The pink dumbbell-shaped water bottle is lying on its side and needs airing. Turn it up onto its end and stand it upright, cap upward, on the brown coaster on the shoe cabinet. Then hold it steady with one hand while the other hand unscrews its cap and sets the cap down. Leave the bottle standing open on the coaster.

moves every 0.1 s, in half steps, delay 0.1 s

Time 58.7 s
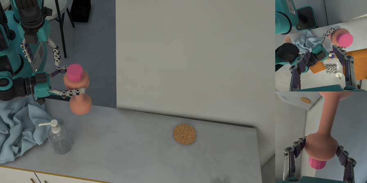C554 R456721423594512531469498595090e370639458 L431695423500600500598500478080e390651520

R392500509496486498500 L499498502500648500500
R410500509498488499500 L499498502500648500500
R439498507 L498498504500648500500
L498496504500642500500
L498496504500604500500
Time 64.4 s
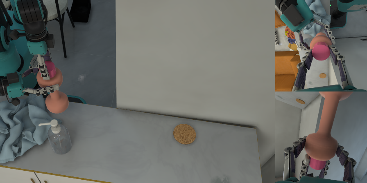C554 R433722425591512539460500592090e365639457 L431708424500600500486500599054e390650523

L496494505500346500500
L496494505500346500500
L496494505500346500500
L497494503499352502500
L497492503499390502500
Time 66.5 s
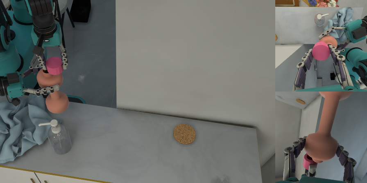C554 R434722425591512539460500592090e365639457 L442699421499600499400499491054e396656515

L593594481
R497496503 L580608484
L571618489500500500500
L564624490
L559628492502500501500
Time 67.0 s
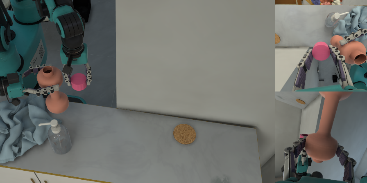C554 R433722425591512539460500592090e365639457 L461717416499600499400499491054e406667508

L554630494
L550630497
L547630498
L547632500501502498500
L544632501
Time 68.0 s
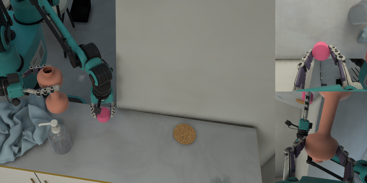C554 R434722424591512539460500592090e365639457 L480769414499600500400499492054e419688500

L505570504
L501554503
L498540504
L498524504
L498512504500500500518
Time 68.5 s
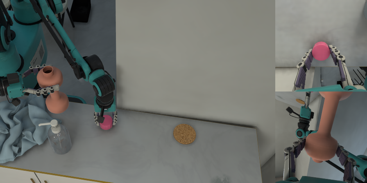C554 R433722424591512539460500592090e365639457 L482783414500600500400500492054e421694498

hold
hold
hold
hold
hold
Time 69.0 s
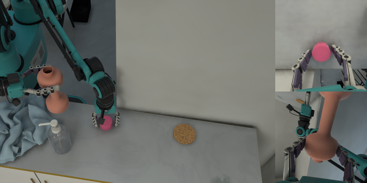C554 R434722424591512539460500592090e365639457 L482785414500600500400500492072e421695498

hold
hold
L499494502
hold
L497494501
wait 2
L499470502
L498442504
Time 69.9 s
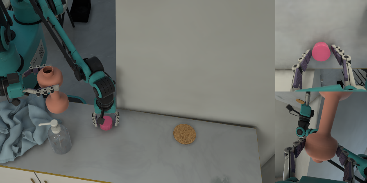C554 R434722424591512539460500592090e365639457 L482785414500600500400500492072e421695498

L486412516
L470402532501500498500
L446412559503498499500
L429430586
L426452611502496501500
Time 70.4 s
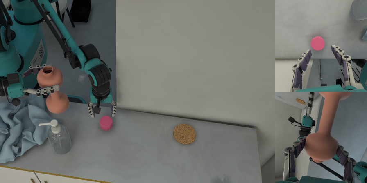C554 R434722424591512539460500592090e365639457 L477770419500600501400500491072e417683502

R501496503 L434466628
R524494500499502502500 L449476639502496501500
R552492498499506502500 L463482646502496501500
R586490496501510503500 L475484649502494501500
R611488494501512503500 L482486648500494500500
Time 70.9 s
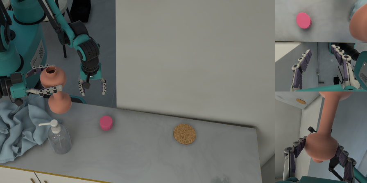C554 R438722424591512538461500592090e366639457 L467764444500600501401500489072e408660518

R627486493502514501500 L486488644500494500500
R635486490502516501500 L488490635
R638486487502516501500 L492490622502496501500
R639488481501516503500 L493492605502496501500
R640494474501514503500 L495492573
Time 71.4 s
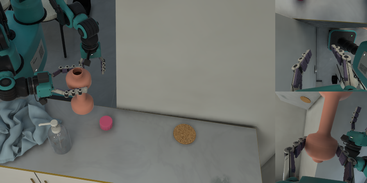C554 R463720422594513531469498595090e371639458 L464762470500600500401500486072e402648533

R639500467501514503500
R637506462500514500500
R637510458500512500500
R636512459498512499500
R637516467498510499500
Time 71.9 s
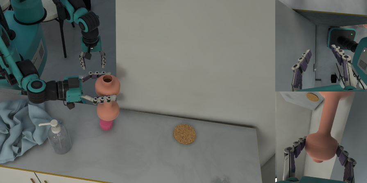C554 R490721415596514523477498597090e382642453 L464762477500600501401500485072e400646538

R638518474498510499500
R638520478498510499500
R639522481498510499500
R638524483498510499500
R639524485498510499500
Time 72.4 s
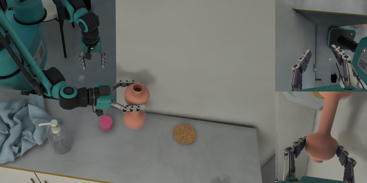C554 R518726409598514517483499598090e397650446 L464762477500600501401500485072e400646538

R640524488498510499500
R639524490498512499500
R638526492498512499500
R633524493498512499500
R627524497498510499500
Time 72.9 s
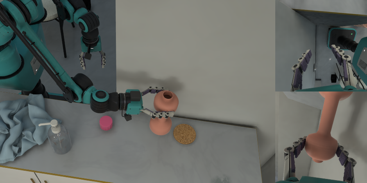C554 R545731406599513511489500599090e412661443 L464762477500600501401500485072e400646538

R613520499498508499500
R599518500499508497500
R583514501
R565510502499506497500
R543504502
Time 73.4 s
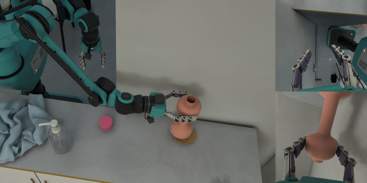C554 R566736406599512506494500600090e425673443 L464762477500600501401500485072e400646538

hold
hold
hold
hold
hold
R501510503
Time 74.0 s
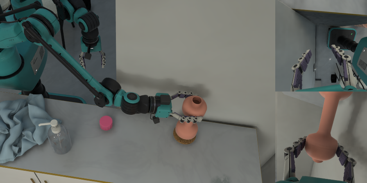C554 R570737406599512504495501600090e428676443 L464762477500600501401500485072e400646538

R501522503502500501500
R500528504
R500522504
R498512504
R498504504499500502500
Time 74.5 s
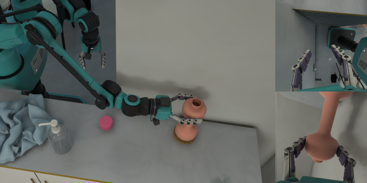C554 R571741406599512504495500600090e429679443 L464762477500600501401500485072e400646538

hold
hold
R497498501 L499498502
hold
R497498501500500500516
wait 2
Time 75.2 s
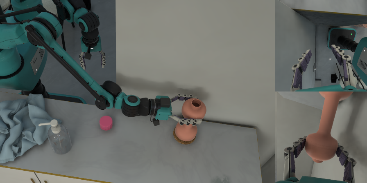C554 R571741406599512504495500600090e429679443 L464762477500600501401500485072e400646538

hold
hold
hold
R494494504
R471492502
